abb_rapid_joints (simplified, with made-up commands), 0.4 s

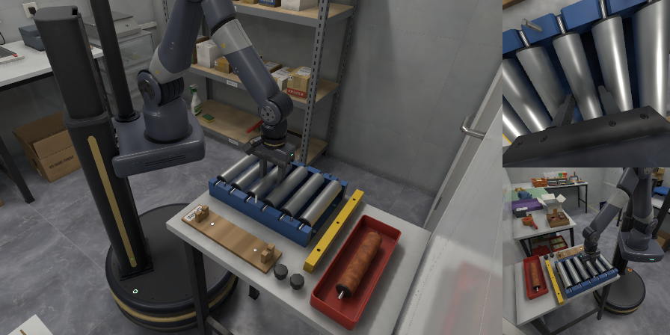R joints 56 38 99 0 43 93, 290 -343 831, 0 -1 -100, -51 86 -1, 47. Torso joints 460. Base. Camera -48 -989 1430, 31 73 -61, 93 -38 1
MoveAbsJ [56.2,38.2,98.6,-0.1,42.6,92.9], v10, fine, tool0;
g_MoveTo 46.7;
Set_torso [460.5];
Set_base [0.0,0.0,0.0];

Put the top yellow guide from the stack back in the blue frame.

MoveAbsJ [56.2,35.3,97.8,-0.1,46.3,92.9], v60, fine, tool0;
g_MoveTo 44.2;
Set_base [0.0,0.1,0.0];
